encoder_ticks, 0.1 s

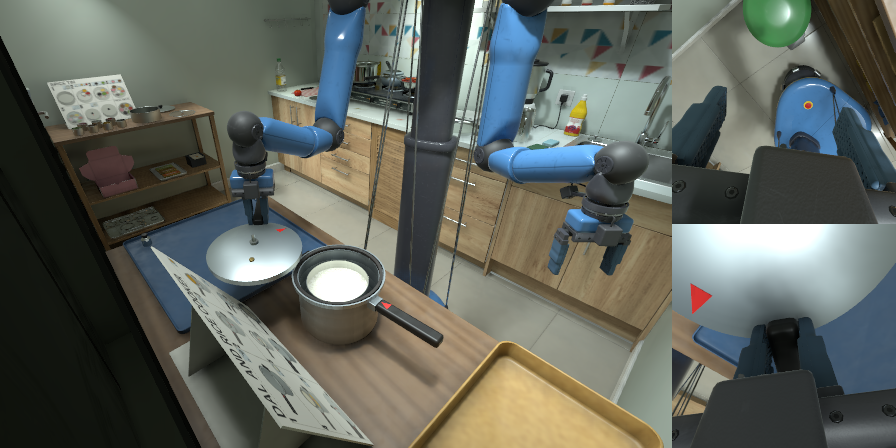R joints 3 14 101 -1 -114 -39, 506 -243 184, 0 -2 -100, 58 -81 2, 26. L joints 46 -5 118 0 -110 -20, 311 452 160, 5 5 -100, 44 -90 -2, 94. Torso joints 831. Base. Camera 1031 291 620, -73 -43 -54, -50 87 -2
2083,2202,3194,2032,751,1603,26,2568,1996,3392,2048,801,1823,94,831,0,0,2048

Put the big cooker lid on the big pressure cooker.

2028,2197,3203,2042,752,1761,0,2570,1996,3392,2049,801,1822,94,831,0,0,2048
